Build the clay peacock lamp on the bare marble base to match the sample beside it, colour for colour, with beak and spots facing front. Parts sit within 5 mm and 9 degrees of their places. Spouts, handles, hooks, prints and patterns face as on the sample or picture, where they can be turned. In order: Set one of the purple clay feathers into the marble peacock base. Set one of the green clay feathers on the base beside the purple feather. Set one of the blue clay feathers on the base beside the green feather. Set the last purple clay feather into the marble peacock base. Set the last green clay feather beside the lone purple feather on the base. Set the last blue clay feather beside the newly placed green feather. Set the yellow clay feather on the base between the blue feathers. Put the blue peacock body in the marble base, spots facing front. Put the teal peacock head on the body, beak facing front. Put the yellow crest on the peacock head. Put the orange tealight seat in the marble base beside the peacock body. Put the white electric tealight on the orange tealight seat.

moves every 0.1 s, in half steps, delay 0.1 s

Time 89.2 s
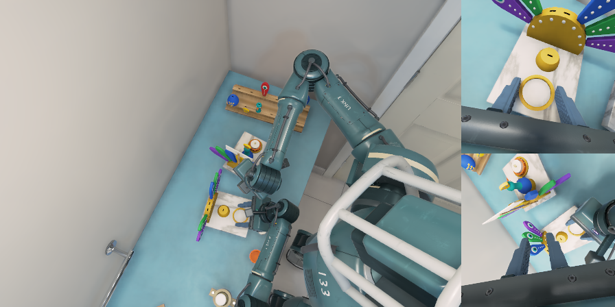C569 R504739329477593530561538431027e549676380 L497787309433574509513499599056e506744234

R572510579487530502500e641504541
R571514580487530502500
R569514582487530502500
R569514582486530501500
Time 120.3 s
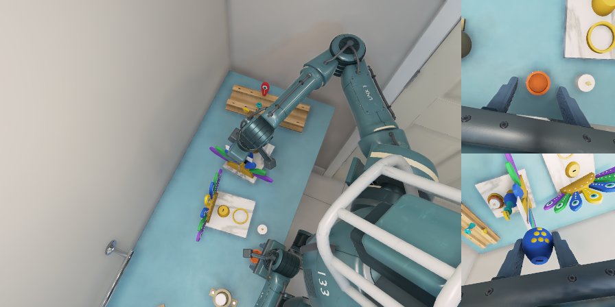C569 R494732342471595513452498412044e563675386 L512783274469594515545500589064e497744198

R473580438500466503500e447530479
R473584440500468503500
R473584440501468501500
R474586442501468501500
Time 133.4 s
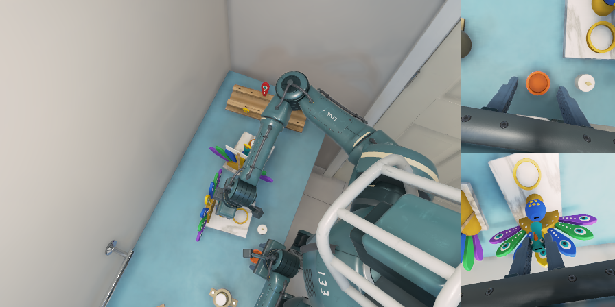C569 R482759313467594510471500404021e536688371 L512783274469594515545500589064e497743198

hold
R500500500
hold
R500504500500502500500
R499506499500506500500
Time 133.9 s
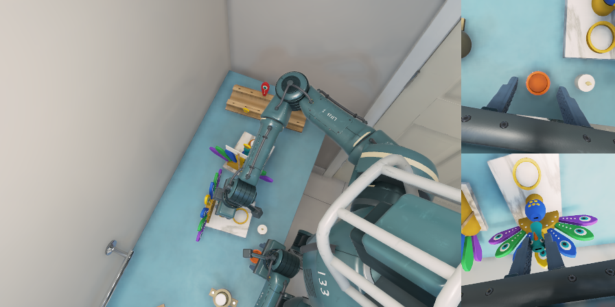C569 R482759314467594510470500405021e536689371 L512783274469594515545500589064e497743198

R499510499500508503500
R499512499500508503500
R500514500
R500514500
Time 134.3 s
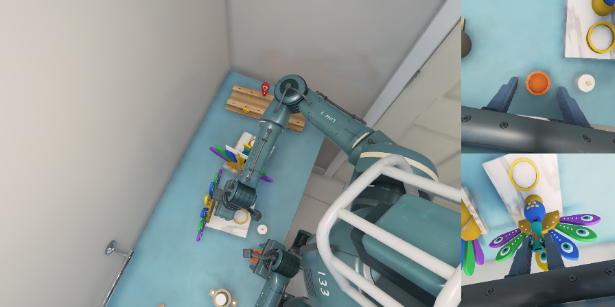C569 R482761313466593512465500406021e536690370 L512783274469594515545500589064e497743198

R499516499
R499518499
R500520500
R500518500e497502497
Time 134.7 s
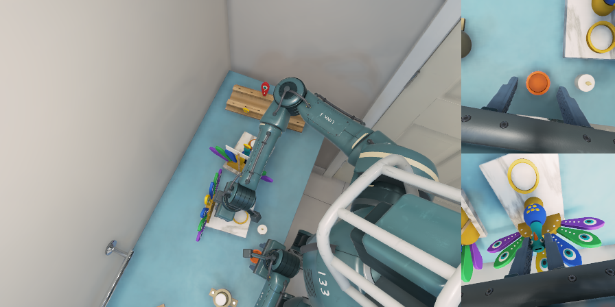C569 R482765313466593512466500406021e536692369 L512783274469594515545500589064e497743198

R500510500
R500510500
hold
hold
R500510500499500499519
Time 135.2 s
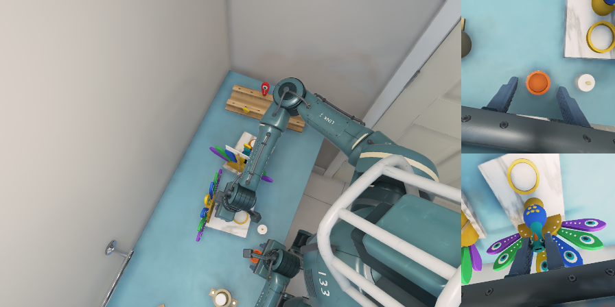C569 R481766313466593512466500406021e535692369 L512783274469594515545500589064e497744198

hold
hold
hold
hold
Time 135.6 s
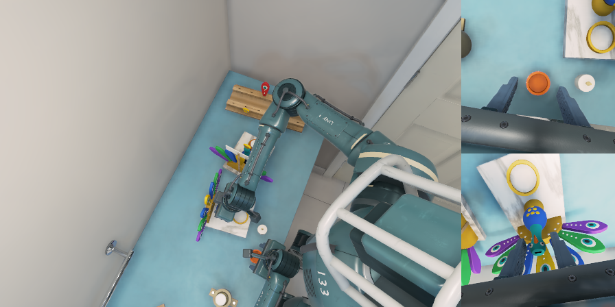C569 R481767313467593512466500406040e535693369 L512783274469594515545500589064e497744198

hold
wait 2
R503488500
R504472501500502500503
R506450508500506500500
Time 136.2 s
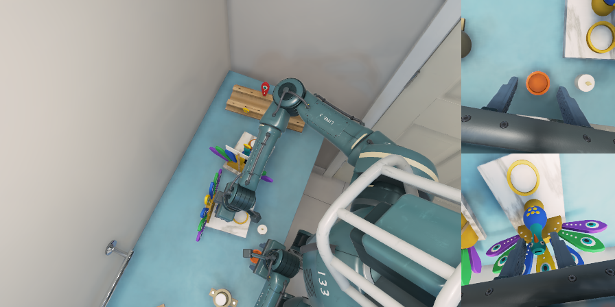C569 R482766313466593512466499406040e535692369 L512783274469594515545500589064e497744198

R505434521499512499500
R499432543497522500500
R493436564496530502500
R491440573494534500500e535464527
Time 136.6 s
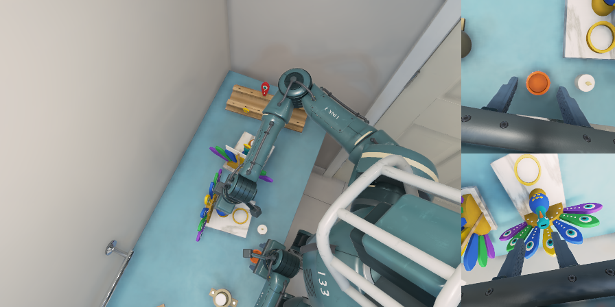C569 R482753318468594514456498410043e539686373 L512783274469594515545500589064e497744198

R491440573494536500500e535462527
R494444573496536502500 Le499502499
R498454574496536502500
R502466575499536501500
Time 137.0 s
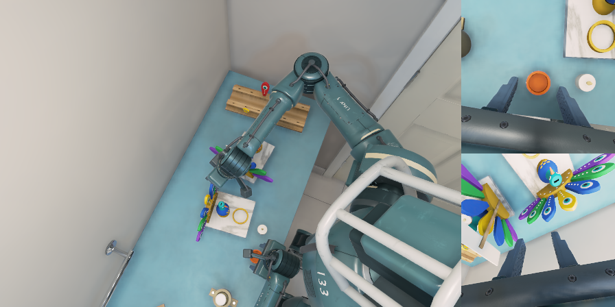C569 R481740334471594518434494425043e548678379 L512783274469594515545500589064e497744198

R511482577499536501500
R518494578499536501500
R525510579499536501500
R531522579500536503500
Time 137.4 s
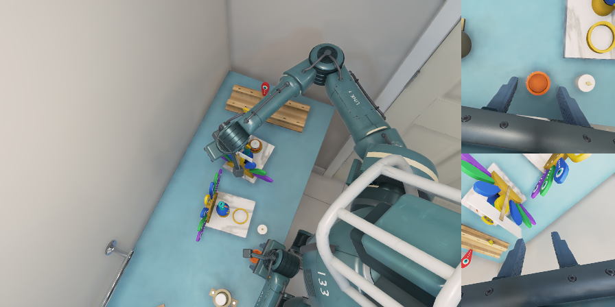C569 R483735352476594523416492446043e557677384 L512783274469594515545500589064e497744198

R535530580501536501500
R537536582501536501500
R535538580501536501500
R534540576503536500500e530510506
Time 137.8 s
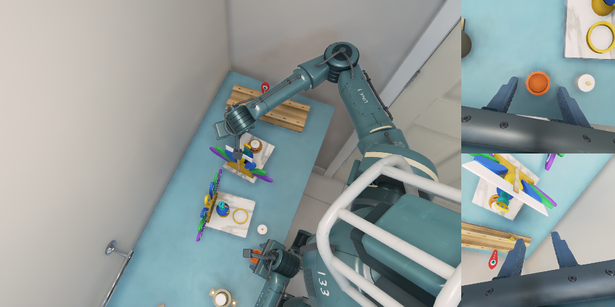C569 R491741370482594529405490472043e568680387 L512783274469594515545500589064e497744198

R529544575501536499500e523504505
R525548574500536497500
R523552570500536497500
R519556566498536496500
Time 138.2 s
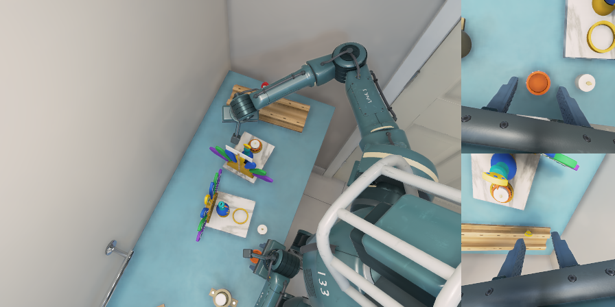C569 R498751387492594534400492499043e573682388 L512783274469594515545500589064e497744198

R517558564500536494500
R516560563500534494500
R516560563500534494500
R514558556498532496500
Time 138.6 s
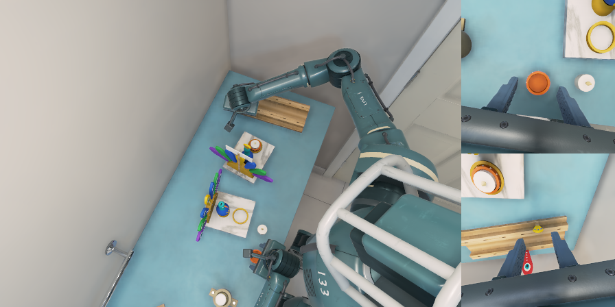C569 R502764402505594533404496527043e570687387 L512783274469594515545500589064e497744198

R511556548498526496500
R507544531500516497500
R502530515500506500500e484510494
R503514506500502500500
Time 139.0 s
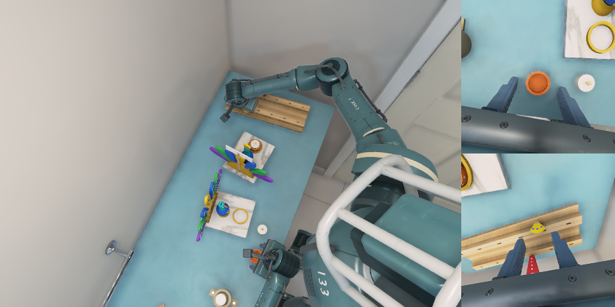C569 R505776412515594530411499545043e565693385 L512783274469594515545500589064e497744198

hold
R500500500
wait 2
R500506500
R500514503
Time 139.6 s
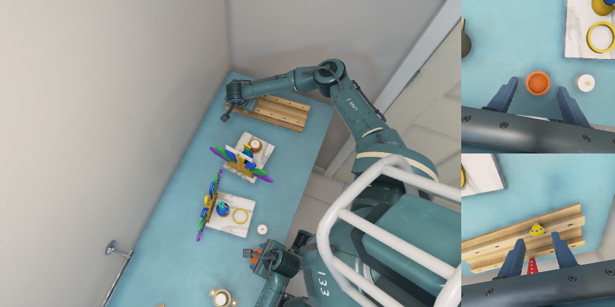C569 R505778413515594530411499546043e564694384 L512783274469594515545500589064e497743198

R503524506500500503500
R503530506
R503526506
R500518503
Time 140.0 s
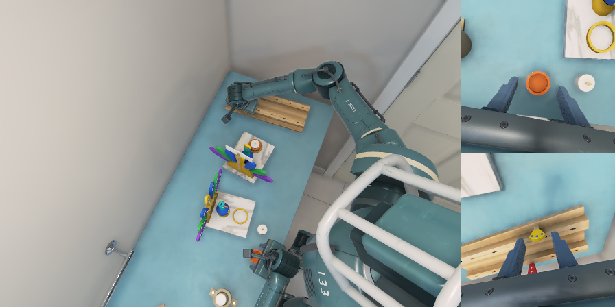C569 R506782414514594530411498546043e563696384 L512783274469594515545500589064e497743198

hold
hold
R500500500500500500460
R500500500500500500460
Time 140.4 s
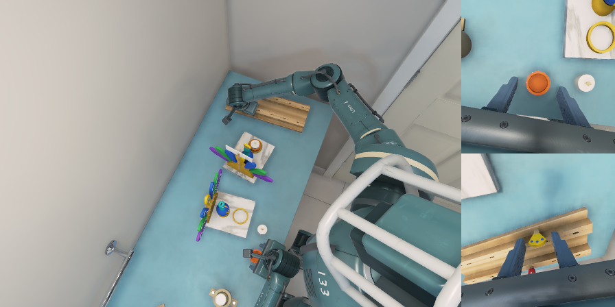C569 R506785414514594530411498546043e563697383 L512783274469594515545500589064e497743198

R500500500500500500461
hold
hold
hold
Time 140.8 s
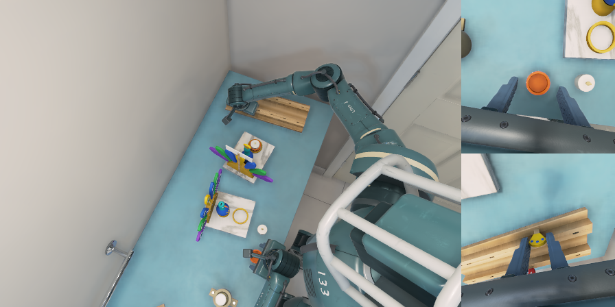C569 R506785414514594530411498546027e563697383 L512783274469594515545500589064e497743198

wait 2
R500486500
R500472500
R500456500
R497446497500498500500
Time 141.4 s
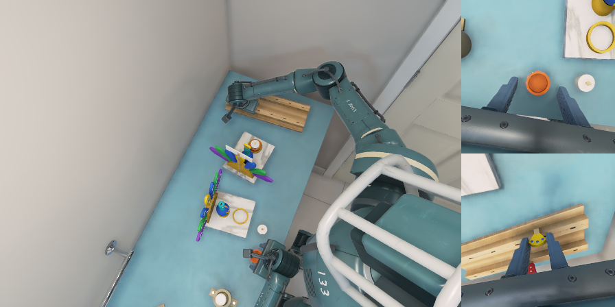C569 R506780414514594530411498546027e564696384 L512783274469594515545500589064e497743198

R489440485500488500500
R479436470501478501500e513466509
R468434458500470503500e512466508
R464434451500466503500e506472505
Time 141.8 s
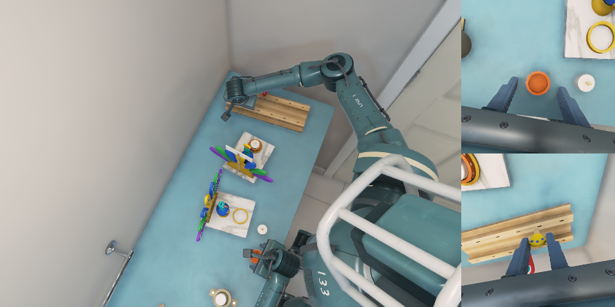C569 R502767409509594532406496535027e567689386 L512783274469594515545500589064e497743198

R461434448500464503500e507474504
R461432448499462504500e503474503
R462434447499462504500
R463438442500464503500
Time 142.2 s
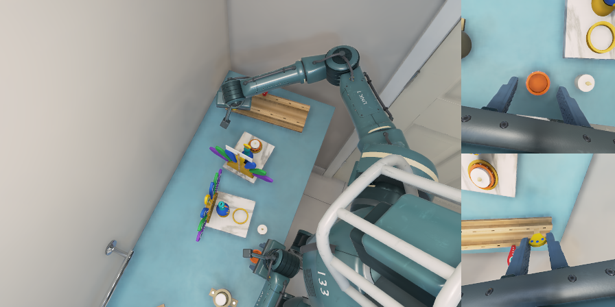C569 R493750396495594533400493503027e568682387 L512783274469594515545500589064e497743198

R464446438500464503500
R467452432500462503500
R469464424499462501500
R473474419500462500500e473484494
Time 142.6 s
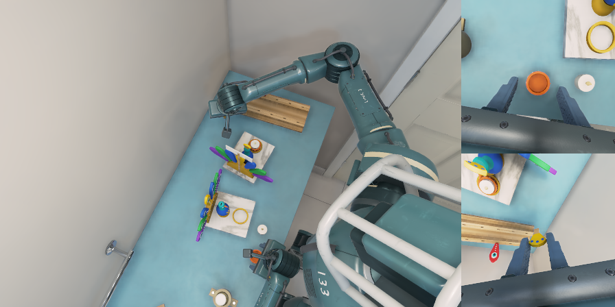C569 R486740383485594531403491478027e567680387 L512783274469594515545500589064e497743198

R476484413500462500500
R478490408499464499500
R483496406500464497500
R485500406500462497500
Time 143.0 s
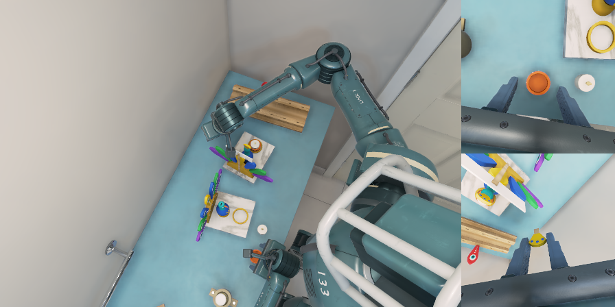C569 R480736363477594525413492452027e560678385 L512783274469594515545500589064e497744198

R488506406500462497500
R495512407501462499500e458498481
R501518406503462500500
R507522409504464498500
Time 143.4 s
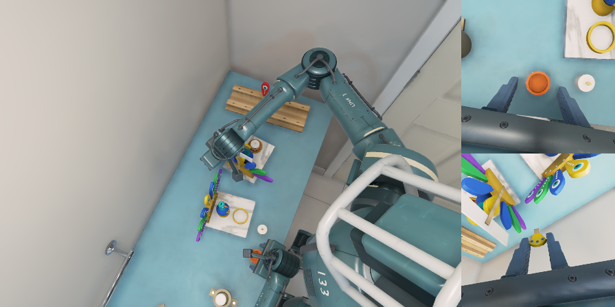C569 R478739340472594518433494426027e549678380 L512783274469594515545500589064e497744198

R511530410504464498500
R515532411504462498500
R517532416503464500500
R513532426503470500500e463514472
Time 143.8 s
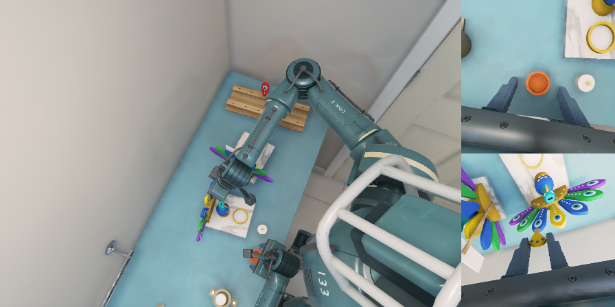C569 R481745322469594514454498411027e542681376 L512783274469594515545500589064e497744198

R509532451503480500500e473512479
R505526477e487512488
R501516493499498499500
hold
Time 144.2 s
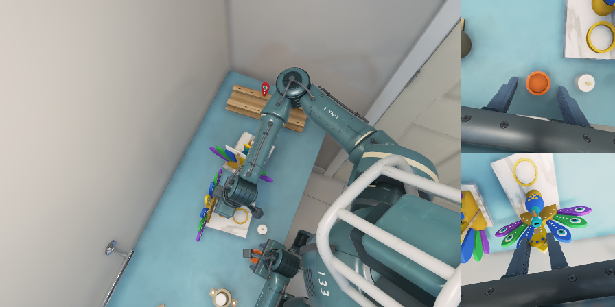C569 R483751313467594512465499406027e536684371 L512783274469594515545500589064e497743198

R499500501500500500500
hold
hold
R499508501500502500500
R497514500500504503500
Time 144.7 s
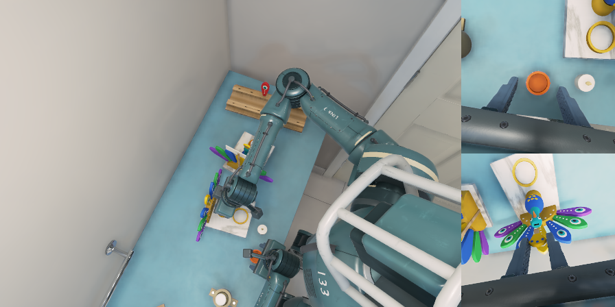C569 R482751313467594511465499406027e536685371 L512783274469594515545500589064e497744198

R497516500
R500516500500502500500
R500518500
R500518500
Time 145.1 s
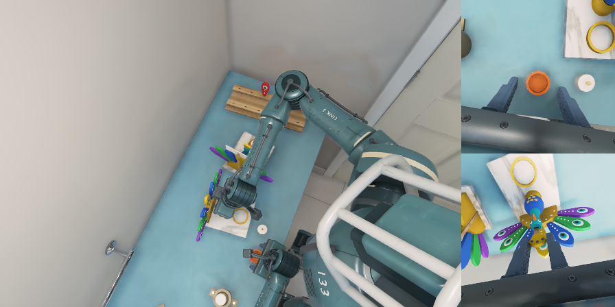C569 R482755313467593512463499407027e536687371 L512783274469594515545500589064e497744198

R500520500
R500518500
R500512500
hold
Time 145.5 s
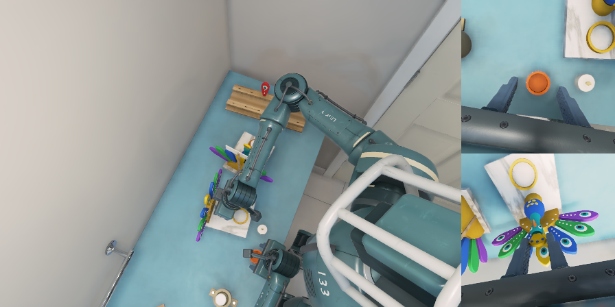C569 R482758313467593512463499407027e536689370 L512783274469594515545500589064e497743198

hold
R500506500500500500516
hold
hold
hold
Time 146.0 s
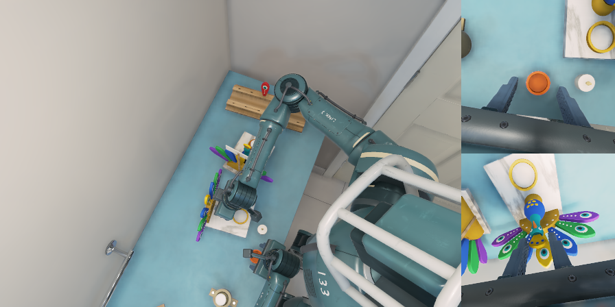C569 R482759313467593512463499407038e536690370 L512783274469594515545500589064e497744198

hold
hold
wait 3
R503488500 L499506501
R506472503 L497514503
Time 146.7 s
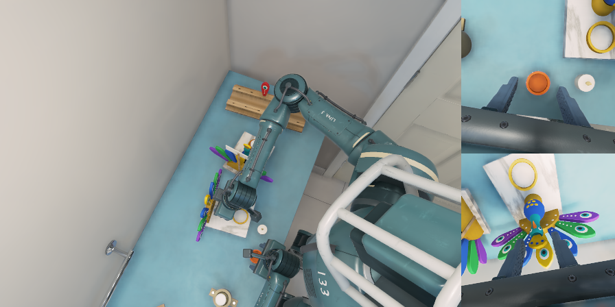C569 R482759313467593512463499407043e536690370 L512783274469594515545500589064e497744198

R515454519 L497526503
R525442541e542458538 L494534503
R533444565e563458546 L494528503501500499500
R536448579e583466551 L497518503
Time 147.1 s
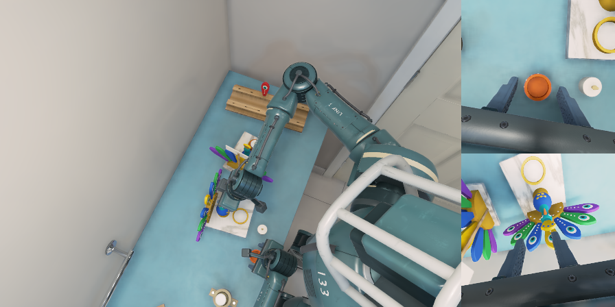C569 R487747322466593512463499407043e545682378 L511789275469594516545500589064e498744197

R538450586500500497500e593468549 L499510501
R540452587e603472542
R538452586e602476533
R538452586 L500498500e501498501
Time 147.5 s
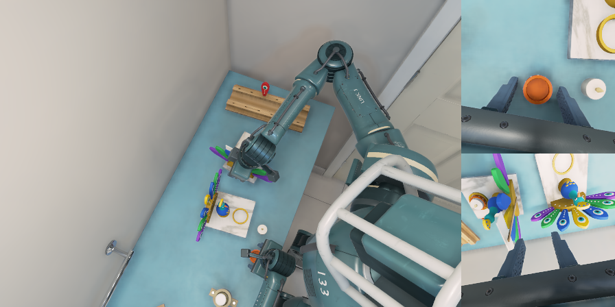C569 R495737338467594512463499407043e561677385 L510791275470594516545499589064e498744197

R537456582
R532462572
R521468551
R514482532
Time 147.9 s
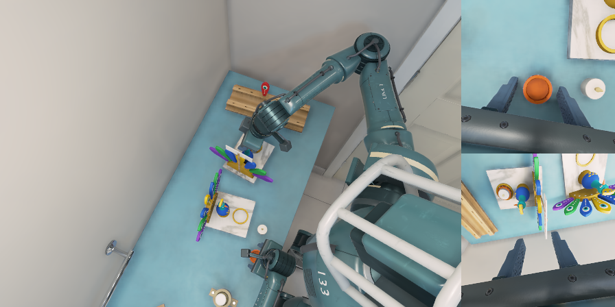C569 R503727355466593512463499407043e583675389 L510790275470594516545499589064e498744197

R505492515
hold
hold
L500500500500500500493
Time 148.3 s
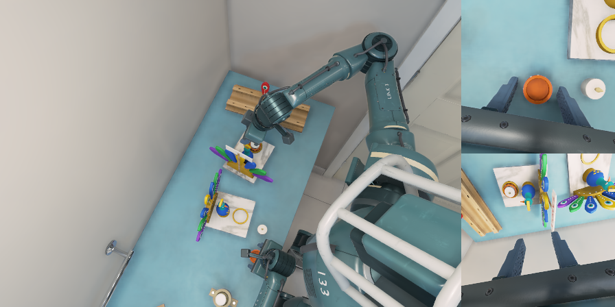C569 R504725358467593512463499407043e587674389 L510790275470594516545499589064e498744197

hold
hold
L500500500500500500493
hold
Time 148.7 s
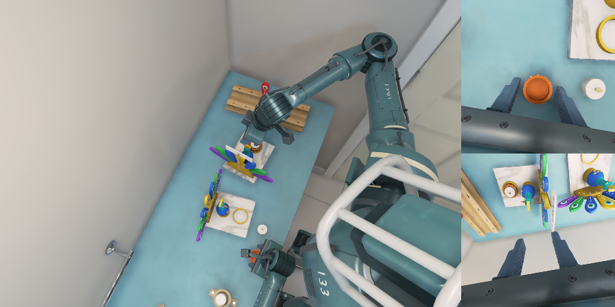C569 R504726358467594512463499407043e587674389 L510790275470594516545499589050e498744197

L500500500500500500493
hold
L500500500500500500493
hold
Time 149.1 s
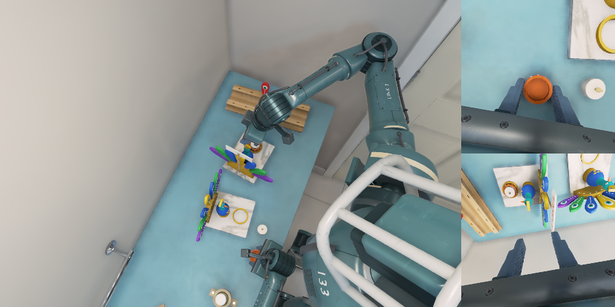C569 R504726358467594512463499407043e587674389 L510790275470594516545499589044e498744197

L500500500500500500493
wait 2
L499488501
L497474506500498500500
L490466526506490503500
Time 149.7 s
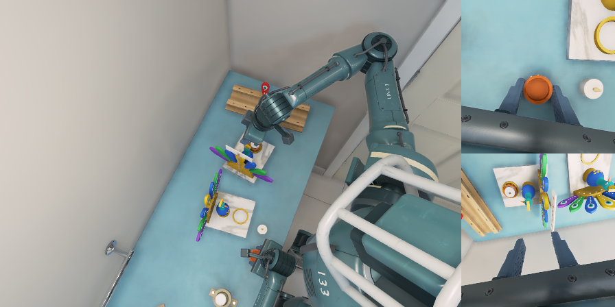C569 R504726358467594512463499407043e587674389 L510789275470594516545499589044e498744197

L480464549511480502500
L472468567514472502500
L467474578516468503500
L466482585513468504500
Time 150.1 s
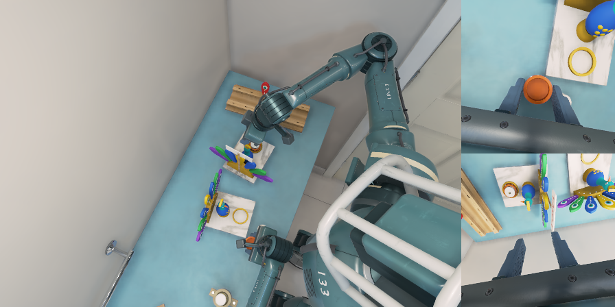C569 R504726358467594512463499407043e587674389 L506781286465592518529492595044e498745205

L466490585511468502500
L466494580506466500500
L469496569497468497500
L482500543486478495500
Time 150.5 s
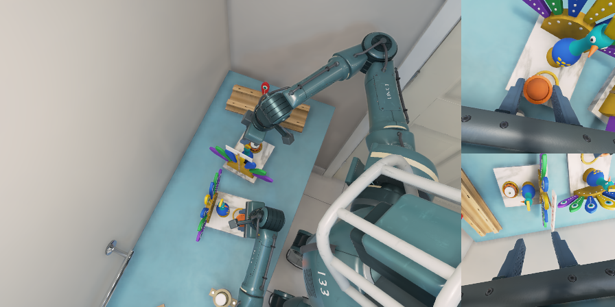C569 R504726358467594512463499407043e587674389 L498779305461591514504487599044e502745223

L492504517480488493500
L497512503484494494500
L499518499490496496500
L501512499
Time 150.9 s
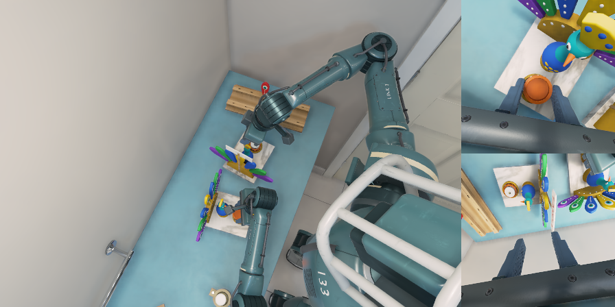C569 R504726358467594512463499407043e587674389 L496781308465594499494499600044e504742236

hold
hold
hold
hold
L503508500501500499500
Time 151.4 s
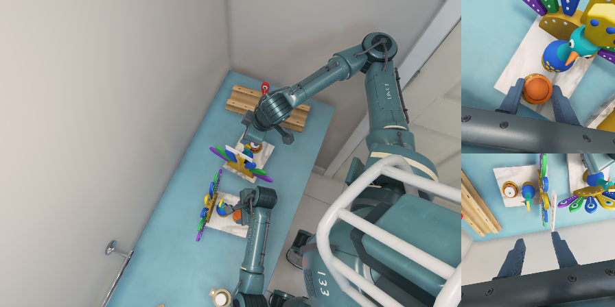C569 R504726358467594512463499407043e587674389 L497782308465594497494500600044e505742236

L507514498503500497500
L506516497
L503514500
L501512501
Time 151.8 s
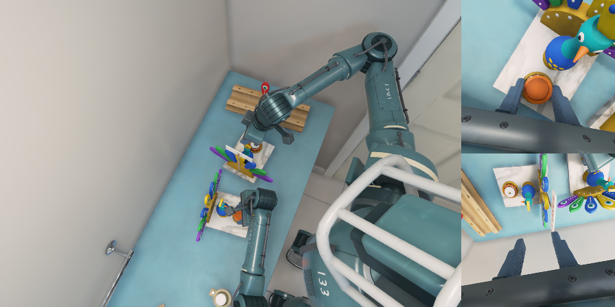C569 R504726358467594512463499407043e587674389 L498785308466594499494499600044e506743235

L501510501
L500506500
hold
hold
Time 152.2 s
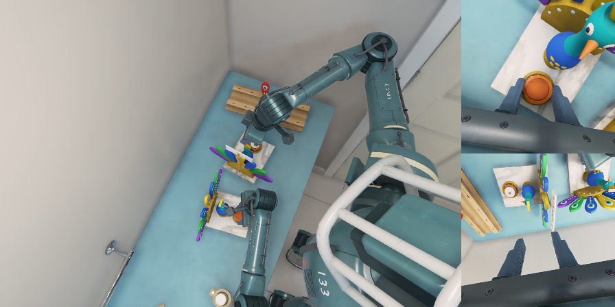C569 R504725358467593512463499407043e587674389 L498786308466594499494499600044e506743235

L500504500500500500520
hold
hold
hold
hold
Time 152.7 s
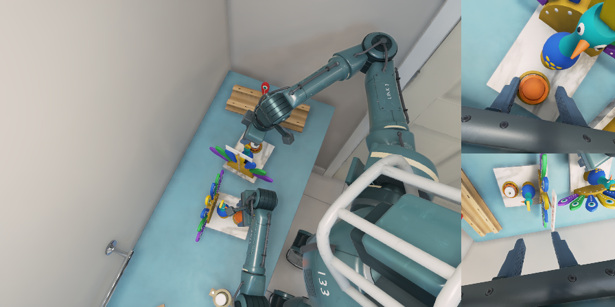C569 R504726358467594512463499407043e587674389 L498786308466594498494500600064e506743235

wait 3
L500494497
L505486494501502499493
L521476486501506499500
L537474477499512499500
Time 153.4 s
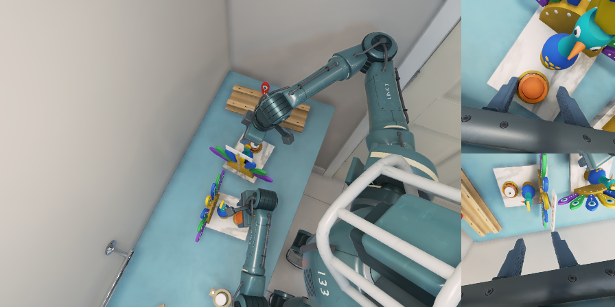C569 R504726358467594512463499407043e587674389 L499784307466594499495499600060e506743234

L556484467497522497496
L569498460498528496500
L567506461500526497500
L554512468500522497500
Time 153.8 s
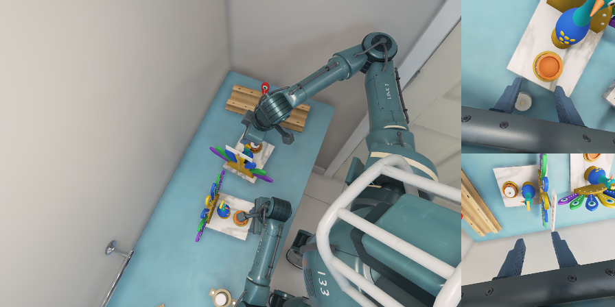C569 R504726358467594512463499407043e587674389 L512782300468595504512500599053e507746227

L530518482
L510520495499504499500
hold
L500504500
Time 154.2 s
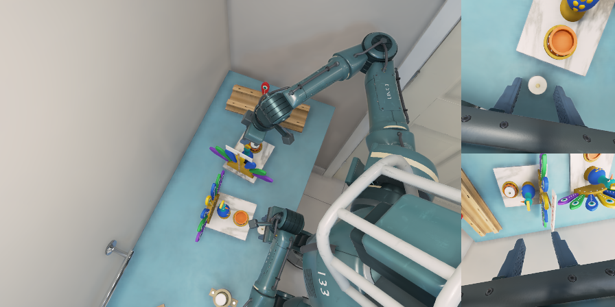C569 R504726358467594512463499407043e587674389 L517785297470595506520500598053e508747224

hold
hold
L497508500
L496516502501500501500
L496520502e507504493
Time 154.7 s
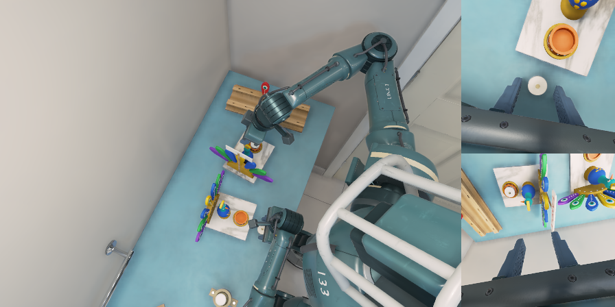C569 R504726358467594512463499407043e587674389 L517787297470595506520500598053e508747224

L496520502
L499512501
hold
L500500500
